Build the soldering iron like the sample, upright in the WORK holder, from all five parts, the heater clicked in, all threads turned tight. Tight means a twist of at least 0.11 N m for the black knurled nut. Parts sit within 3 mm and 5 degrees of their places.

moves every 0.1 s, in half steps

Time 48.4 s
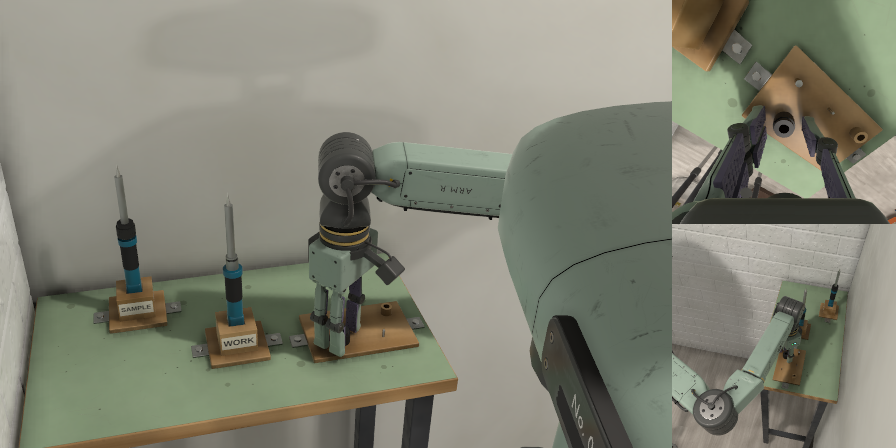C531 R507667456500600500559500581042e597615448

hold
R500500500500500500460
R500500500500500500460
R500500500500500500460
R500500500500500500463
hold
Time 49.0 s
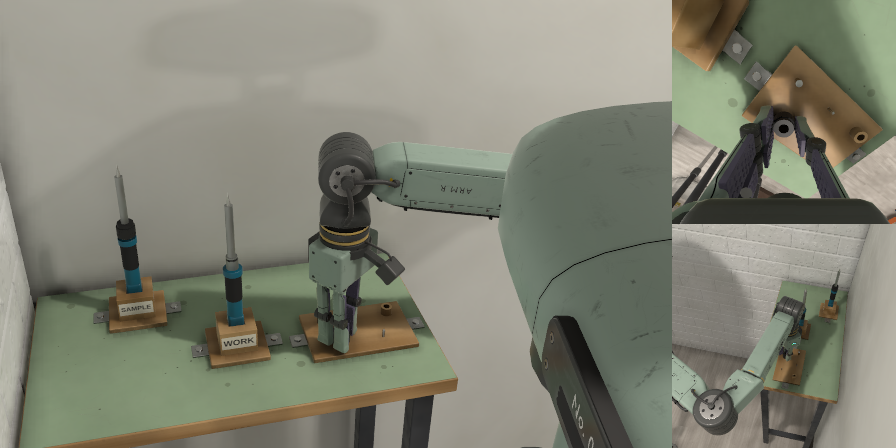C531 R507667456500600500559500581024e597615448

hold
hold
hold
R500496500
R500478500
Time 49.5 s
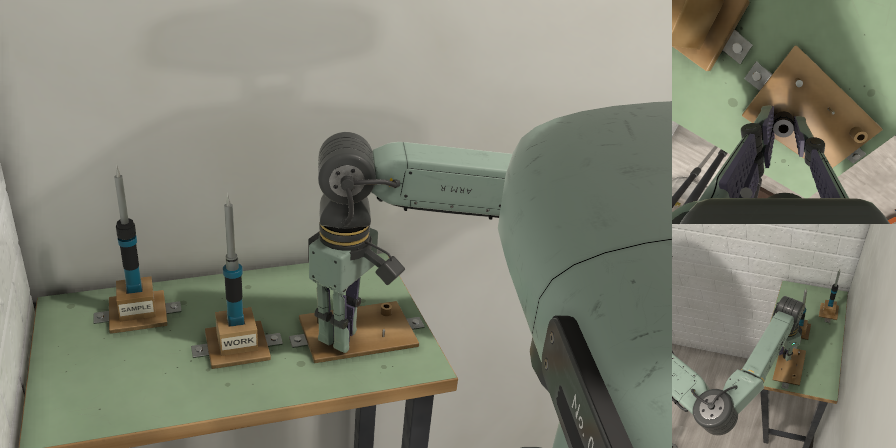C531 R507666456500600500559500581023e597615448

R500456500
R500434500
R497418500e495442496
R494402501e492416491
R492392501
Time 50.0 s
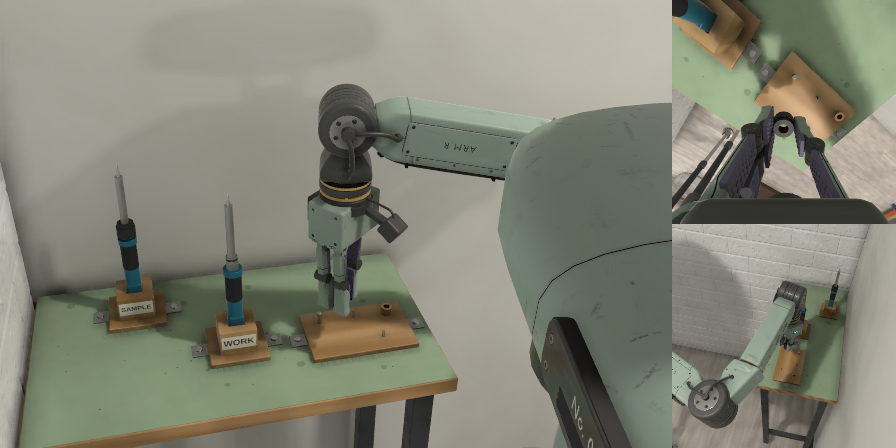C531 R507648456500600500559500581023e596602447

R486388499
R480390500
R469392501
R456396501
R439406500
